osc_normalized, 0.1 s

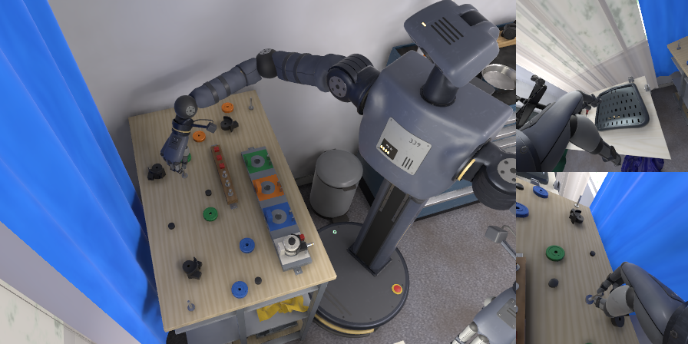R 483 -527 96, -3 -3 -100, 92 38 -3, 0, tips 15 38 124, 16 57 125, 6 44 67, -10 40 59, -21 40 54. L 380 360 400, 0 0 -100, -100 0 0, 96, tips 15 12 123, 21 -106 124, 4 -106 125, -13 -107 122, -28 -104 102. Base. Camera 809 235 1199, -38 -43 -82, -75 66 0

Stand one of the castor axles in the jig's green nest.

[-0.128, 0.062, 0.026, -0.002, 0.009, 0.098, 0.99, 0.000, 0.000, 0.000, 0.000, 0.000, 0.000, 0.000, 0.000, 0.000, 0.000, 0.000, 0.000, -0.002, 0.007, -0.004, 0.000, 0.000, 0.000, 0.000, 0.000, 0.000, -1.00, 0.000, 0.000, 0.000, 0.000, 0.000, 0.000, 0.000, 0.000, 0.000, 0.000, 0.000, 0.000, 0.000, 0.000, 0.000, 0.000, 0.000, 0.000]
